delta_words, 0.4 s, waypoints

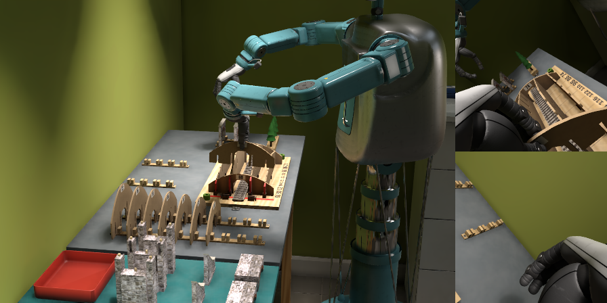R -2 622 2509, 0 100 0, -100 0 -4, 26, tips 15 27 124, 24 67 126, 7 67 126. L 45 662 2086, 2 100 7, -15 8 -99, 0, tips 15 -39 124, 24 -53 126, 6 -54 125. Base. Camera 817, 0 31 95, 100 0 0

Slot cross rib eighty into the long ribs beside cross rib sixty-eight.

R right 0 tipaway 0 open 1t500500500i500500500m500500500 L right 1 down 26 tipaway 0t501489496i499506498m499505498 B501500500
